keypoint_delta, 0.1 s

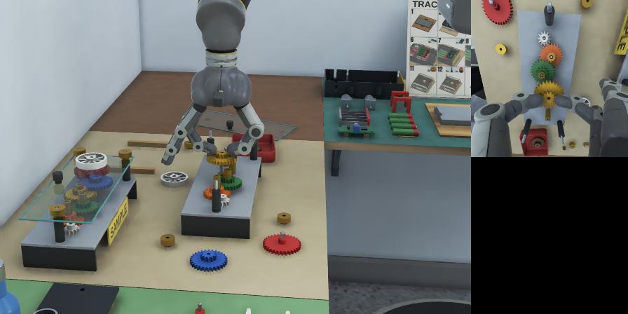R -24 499 1260, 0 100 0, -100 0 10, 19, tips 0 -23 158, 30 101 174, 0 19 160, -30 98 175. Base. Camera 603, 0 37 93, 100 -1 0

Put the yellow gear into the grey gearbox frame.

R499501500485500500514500498t500506497i500500500m500491496r500500500 B500500500
